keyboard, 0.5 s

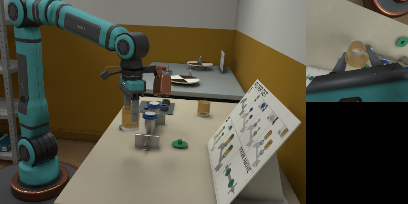R -60 342 945, 0 100 -1, -39 0 92, 58. Camera 1273, 1 30 95, 100 -4 0

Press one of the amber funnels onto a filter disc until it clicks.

> d46 r31 w90 x11
